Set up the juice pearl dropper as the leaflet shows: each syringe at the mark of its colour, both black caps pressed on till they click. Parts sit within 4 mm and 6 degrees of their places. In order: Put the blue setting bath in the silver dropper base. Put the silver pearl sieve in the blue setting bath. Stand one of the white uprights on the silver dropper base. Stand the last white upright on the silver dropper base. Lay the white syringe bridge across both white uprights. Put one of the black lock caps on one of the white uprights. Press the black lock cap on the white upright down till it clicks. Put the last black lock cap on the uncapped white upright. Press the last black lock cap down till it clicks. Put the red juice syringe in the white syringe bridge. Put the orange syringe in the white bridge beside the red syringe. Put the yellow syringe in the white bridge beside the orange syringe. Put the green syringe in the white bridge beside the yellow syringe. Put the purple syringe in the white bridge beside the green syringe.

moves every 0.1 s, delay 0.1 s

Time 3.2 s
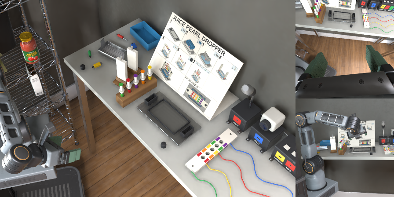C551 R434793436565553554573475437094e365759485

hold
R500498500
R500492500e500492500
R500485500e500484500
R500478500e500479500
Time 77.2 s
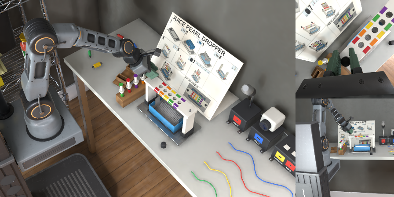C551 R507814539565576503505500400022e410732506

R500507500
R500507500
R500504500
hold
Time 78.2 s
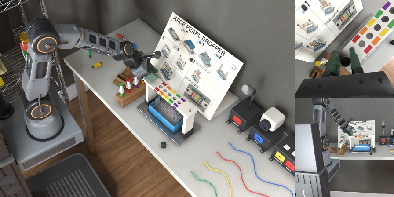C551 R507818539565576504506500400030e412733507

hold
R500497500
R500491500
R500488500
R500489500
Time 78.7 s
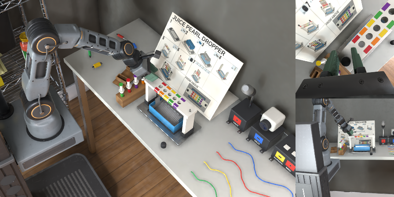C551 R507816539565576504506500400031e411732506

R501492500
hold
hold
hold
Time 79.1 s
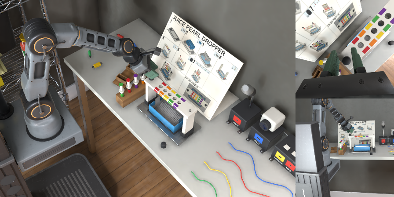C551 R507813539565576504506500400031e409732506

R500500500500500501468
hold
hold
hold
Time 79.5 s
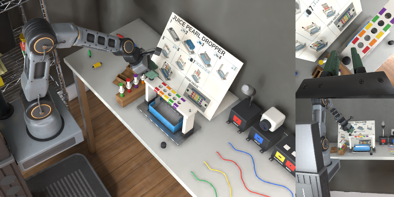C551 R507813539564577503505500400027e409732506

hold
hold
hold
hold
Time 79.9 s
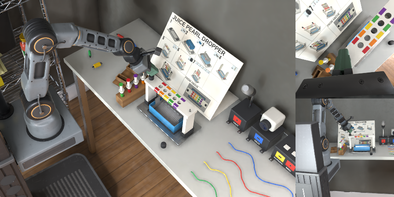C551 R507813539564577503505500400000e410732506

R499501500
R499503500
R499505500
R499506499
R499507499
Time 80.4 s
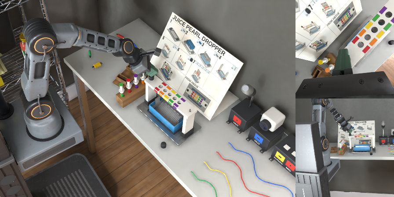C551 R507814539564577504506500400000e410732506

R500509499
R500511500
R500513499
R500516499
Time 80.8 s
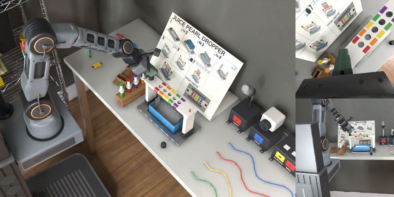C551 R507814539565576504506501400000e410732506

R500518499
R501501500500500501500
hold
hold
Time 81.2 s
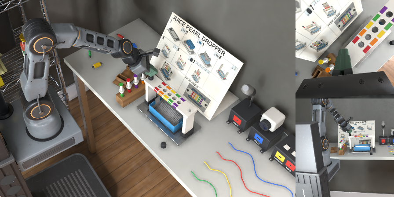C551 R506814539565576504506501400000e409732506

hold
hold
hold
R497492493499501501539
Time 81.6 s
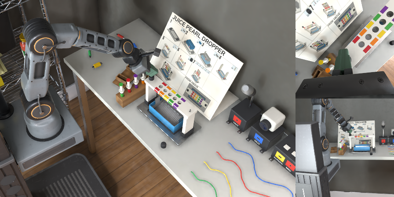C551 R507814539565576505506501400000e410732506

R494485485499502501500
R494489470499506500500
R496502456500509499500
R499514450499511498500
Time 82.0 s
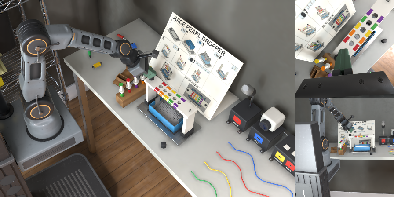C551 R505810530565576500500500400000e405731503

R500519449499512498500
R502523451499513498500
R504527453499513498500
R505530455499513498500
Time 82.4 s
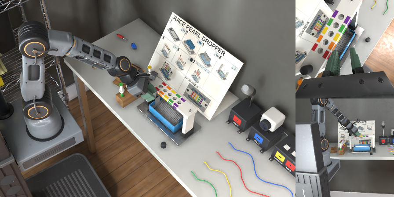C551 R505819509566574488483499401031e406731501

R506532457499513498500
R508534460498513498500
R510537464498513498500
R512539468499511498500
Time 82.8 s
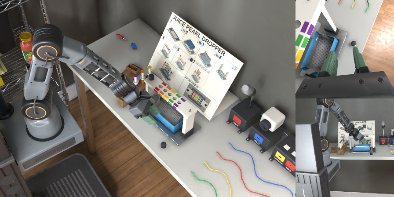C551 R508833492564573475465498406039e417733500

R513539473499509498500
R512534481499506499500
R510525490
R506513496
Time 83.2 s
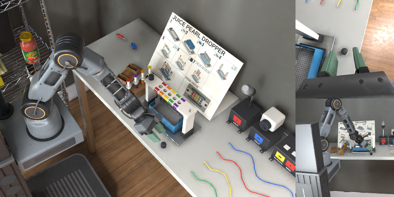C551 R513848482562571467455498411039e433741498

R502505499
hold
hold
R507509500501500499500
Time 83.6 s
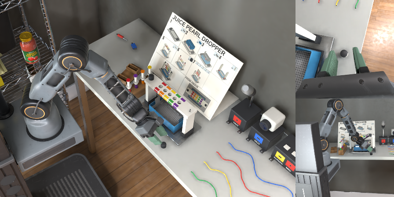C551 R514850481562571467455498411039e437743498

R513518500501500498500
R514523498
R511519496
R505511497
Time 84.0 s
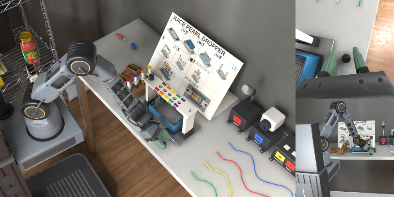C551 R518857481563571468455500411039e443748497

R502504499
hold
hold
R500500500500500500461
hold
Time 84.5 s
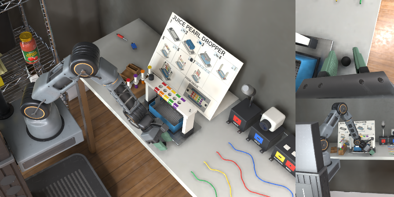C551 R519859480563570468455500411039e446750497

hold
hold
hold
hold
hold
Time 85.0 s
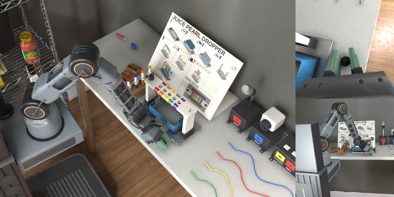C551 R519859480563571468455500411023e446750497

hold
R500498500
R500490500
R500479500500499500500
R501467501500498500500
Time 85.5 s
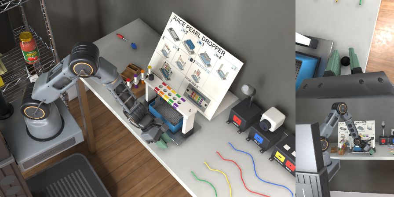C551 R520857480563570468455500411023e445749497

R502458502500497500500
R504453505500496500500
R506452506500495500500
R509452509500494500500
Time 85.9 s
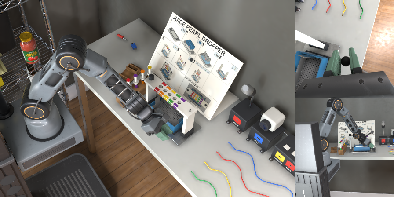C551 R520841481565570470458500409023e434741497

R512453511500494500500
R516455514500495501500
R520459516501495501500
R526466519501495500500
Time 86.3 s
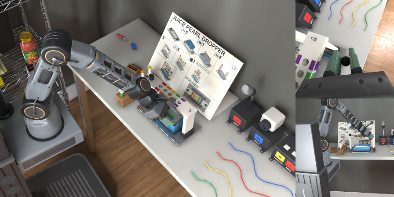C551 R525821485567570475465500406023e424736498

R530476519500495500500
R529490515
R523500510
R512503505
